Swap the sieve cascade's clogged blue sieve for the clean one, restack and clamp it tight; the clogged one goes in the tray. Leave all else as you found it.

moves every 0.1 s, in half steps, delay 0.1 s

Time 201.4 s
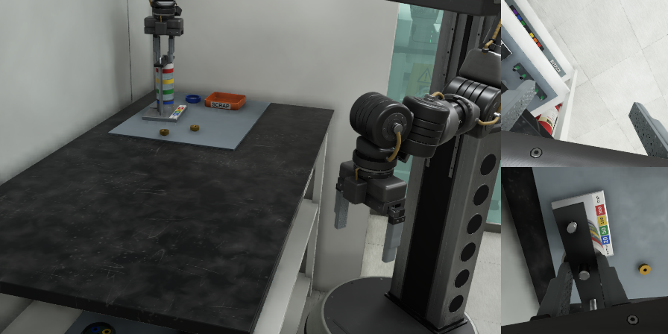C523 R438597675500600500599500488029e493504684 L554620451500600500552500414110e609574503

R500476500
R500464500
R502458500
R516456497500498500500
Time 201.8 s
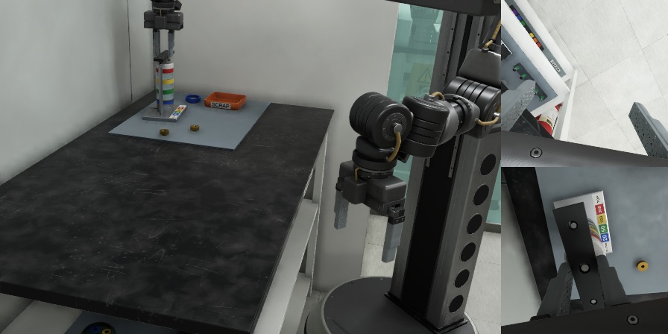C523 R438591676500600500599500488029e494501686 L554620451500600500552500414110e609574503

R536458494500494500500
R569470489500490500500
R599484484500486498500
R613504482500484498500
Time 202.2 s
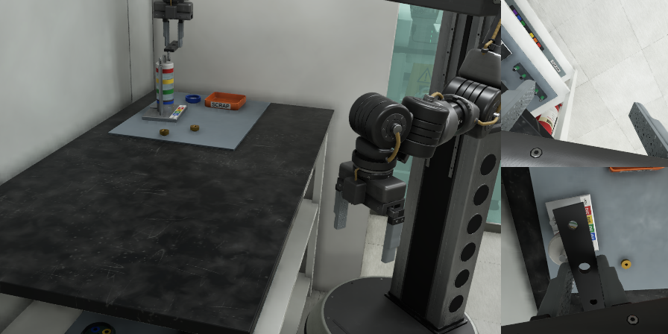C523 R448585674499600501600501493029e499497695 L554621451500600500552500414110e609574503

R613526482500484498500
R593560483498484498500
R567590487498484498500e514518514
R541612493500484498500e494528489
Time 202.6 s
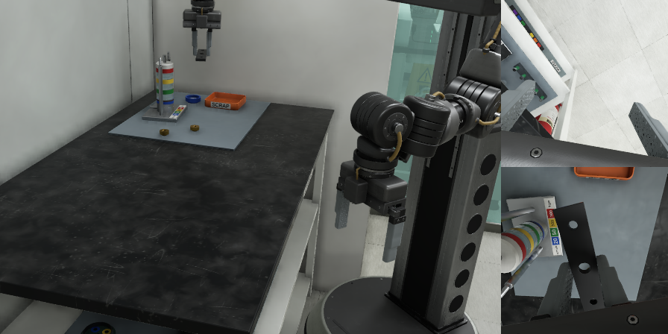C523 R470596670500600500600500507029e509499707 L554620451500600500552500414110e609574503

R522620497500484500500
R510622498500486500500
R502620500498486502500
R500612500500488502500
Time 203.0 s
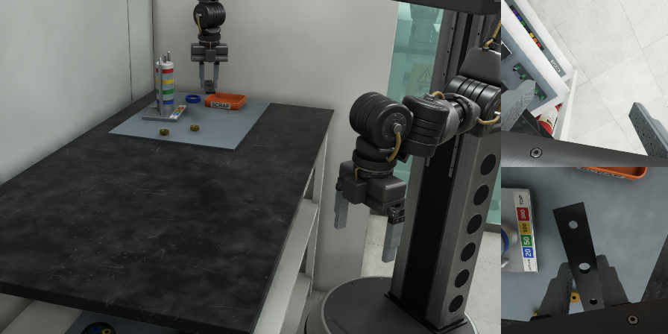C523 R473618670501600500599499516029e506506703 L554620451500600500552500414110e609574503

R500600500500490502500
R500576500500492500500
R500550502e492528475
R498530500
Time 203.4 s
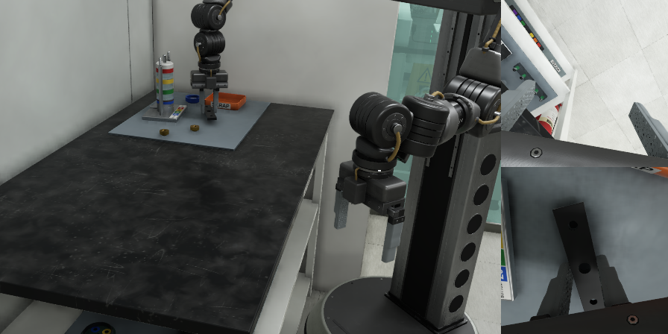C523 R473637670500600500597500523029e503518695 L554620451500600500552500414110e609574503

R500516498
R500506500
hold
hold
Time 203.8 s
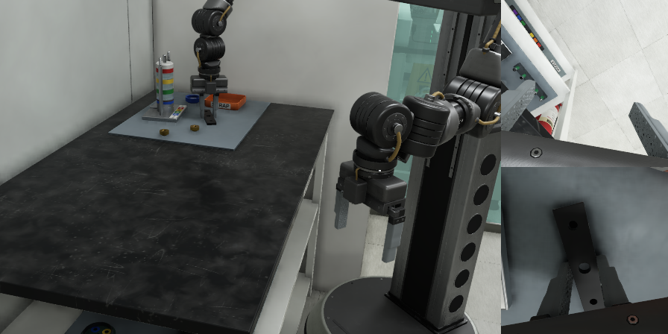C523 R473640670500600500597500523029e503520692 L554620451500600500552500414110e609574503

hold
R500504500500500500532
hold
hold
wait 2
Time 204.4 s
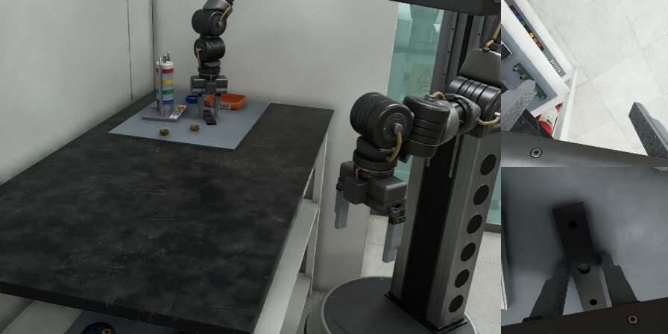C523 R473640670500600500597500523046e503521692 L554620451500600500552500414110e609574503

hold
R502492500
R502478500
R494460501502488510500
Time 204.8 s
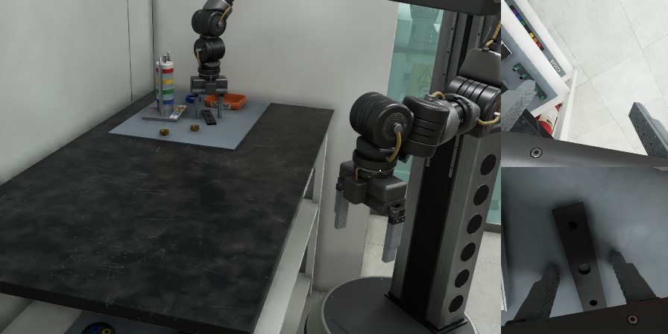C523 R473639670500600500597500523061e503519693 L554620451500600500552500414110e609574503

R483444505506468525500
R475444506512450541500
R467454507521436553500
R465466508527432558500
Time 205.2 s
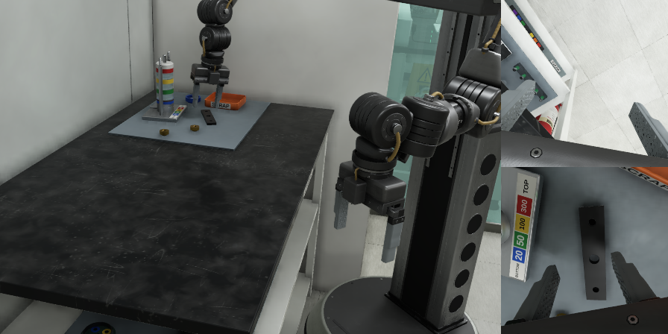C523 R470630670483598503589514542061e506513700 L554620451500600500552500414110e609574503

R462474506535434557500
R460478506541440556500e509514505
R461482508545448552500
R457484509548454549500e499546480
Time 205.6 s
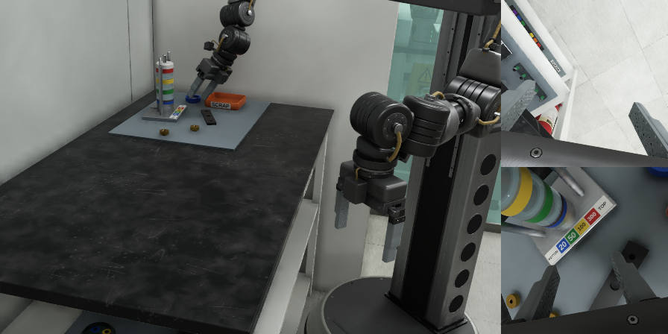C523 R462624672443582507549527583061e510513705 L554620451500600500552500414110e609574503

R443490511552458546500e499566470
R431496511547466543500e500574462
R438502508531478530500e504560471
R458508505514490514500
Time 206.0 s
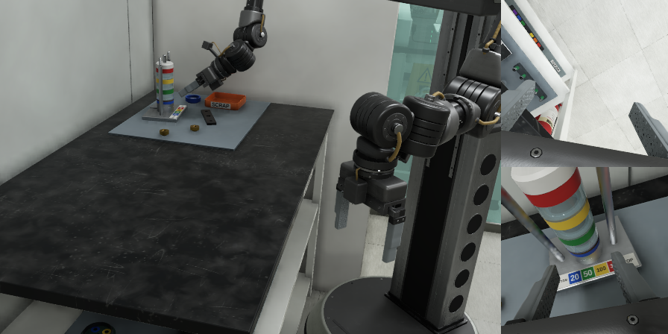C523 R450621674418556511516505599061e510524700 L554620451500600500552500414110e609574503

R478506501
hold
hold
hold
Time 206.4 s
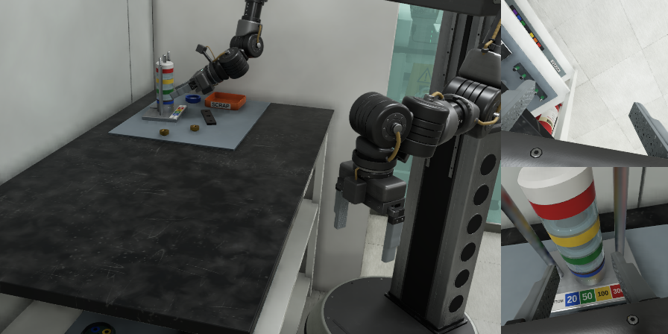C523 R445622675414550510512500599061e510528698 L554620451500600500552500414110e609574503

hold
hold
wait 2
R500502500
R500502500
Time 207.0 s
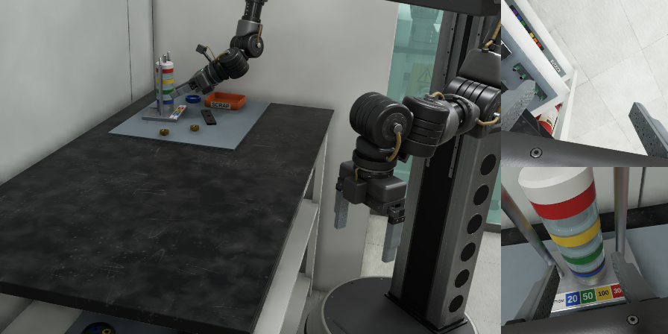C523 R445622675414550510512500599061e510528698 L554620451500600500552500414110e609574503

hold
hold
R490498502
R480498503
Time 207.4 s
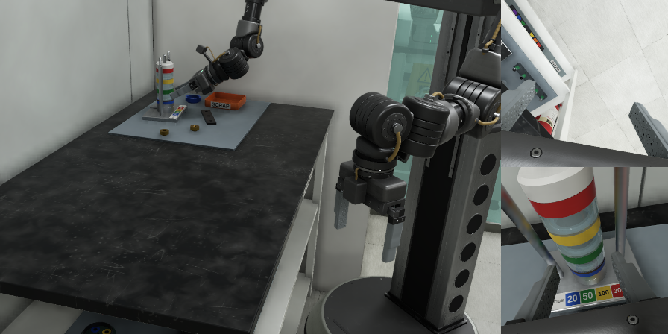C523 R445623675414550510512500599061e510529697 L554620451500600500552500414110e609574503

R472498502
R468500503
R468500503
R474500504
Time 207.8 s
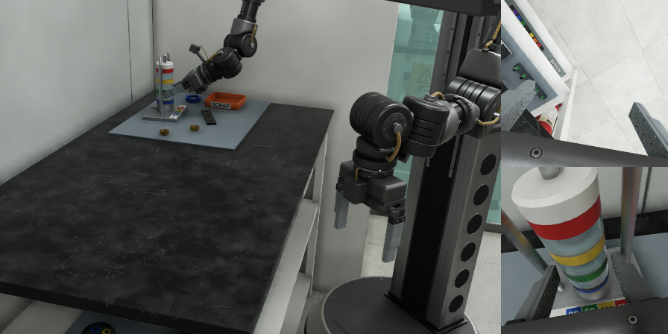C523 R438623675414550510512500599061e509528697 L554620451500600500552500414110e609574503

hold
hold
R500498500
hold
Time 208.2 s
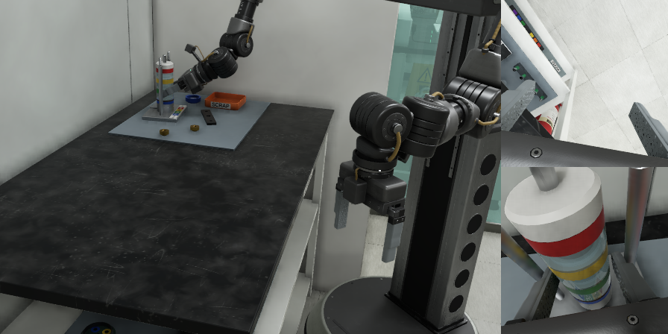C523 R436623676414550510512500599061e509528696 L554620451500600500552500414110e609574503

hold
R500500500500500500491
hold
hold
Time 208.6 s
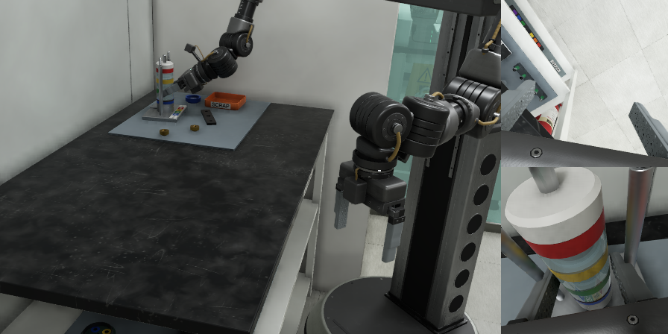C523 R436622676414550510512500599054e509528696 L554620451500600500552500414110e609574503

R502500500500500500491
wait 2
R500498500
R500494500
R500486500
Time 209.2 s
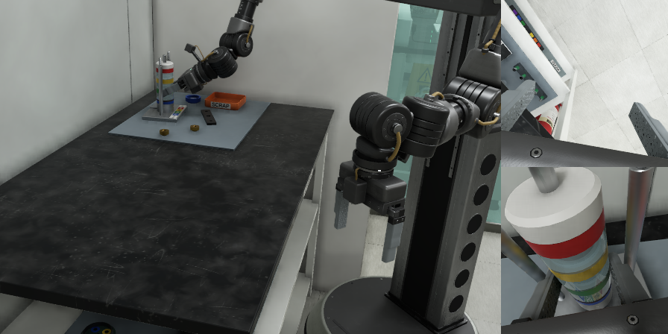C523 R436622676414550510512500599053e509528696 L554620451500600500552500414110e609574503

R500480500
R502478500
R502482500
R500488498
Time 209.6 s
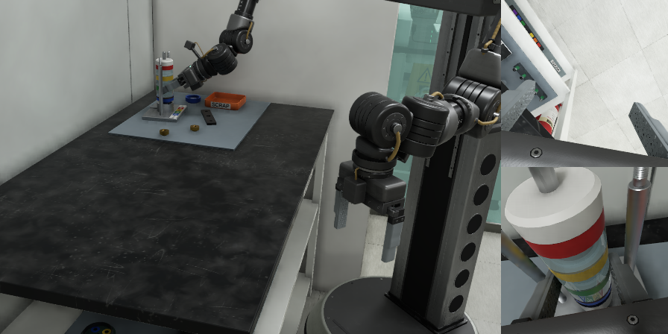C523 R436619676414550510512500599053e509525698 L554620451500600500552500414110e609574503

R500494498
hold
hold
hold
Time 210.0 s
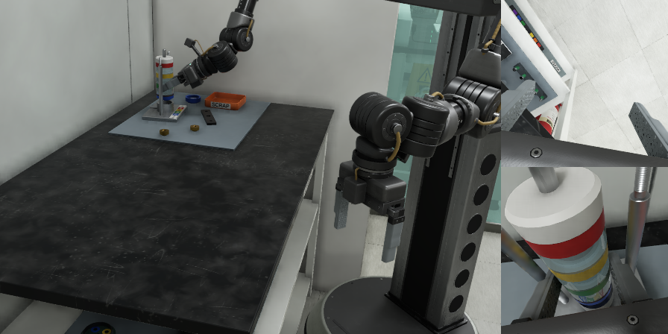C523 R436618675414550510512500599053e509525698 L554620451500600500552500414110e609574503

hold
hold
L496498501500502500500
L486496500496508503500
L472492502493516505500
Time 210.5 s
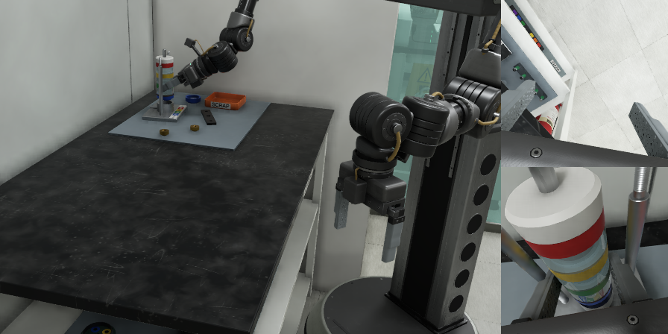C523 R436618675414550510512500599053e509525698 L553620451500600500551500414110e609574503

L458488505491524507500
L443482509489532510500
L429478513485540510500
L416472521482550513500
